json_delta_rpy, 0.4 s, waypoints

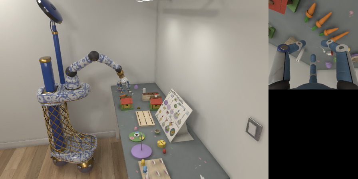R 621 -32 121, 34 -2 -94, -18 98 -9, 50, tips 0 -33 147, 29 17 147, -29 16 146. Base. Camera 280 -1993 953, 19 90 -39, 98 -21 -1

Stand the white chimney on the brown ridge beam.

{"arm": {"position": {"x": 41.4, "y": 148.1, "z": -40.9}, "rotation": {"roll": 0.2, "pitch": 12.8, "yaw": 9.4}, "grip": 0.36, "thumb": {"thumb_x": 0.0, "thumb_y": -0.2, "thumb_z": -1.1}, "index": {"index_x": 0.2, "index_y": 0.4, "index_z": 0.1}, "middle": {"middle_x": -0.2, "middle_y": 0.0, "middle_z": -0.1}}, "base": {"forward": 0.0, "left": 0.1, "turn_left": 0.0}}
